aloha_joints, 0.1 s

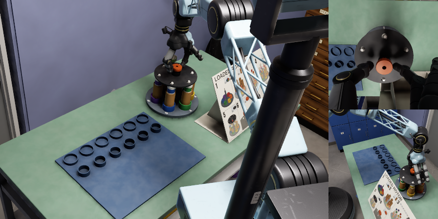R joints -3 61 -5 55 5 64 59, 949 3 1063, 0 -1 -100, 49 -87 0, 52, tips 0 -39 176, 30 125 157, 0 36 178, -30 125 157. Torso joints 666. Camera -465 525 2007, 74 -26 -62, -25 -96 10
[-0.045, 1.071, -0.089, 0.965, 0.080, 1.113, 1.025, 0.34, 0.000, -0.039, 0.176, 0.030, 0.125, 0.157, 0.000, 0.036, 0.178, -0.030, 0.125, 0.157, 0.666]

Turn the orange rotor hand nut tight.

[-0.006, 1.066, -0.007, 0.971, 0.009, 1.107, 0.665, 0.34, 0.000, -0.039, 0.176, 0.030, 0.125, 0.157, 0.000, 0.037, 0.178, -0.030, 0.125, 0.157, 0.666]
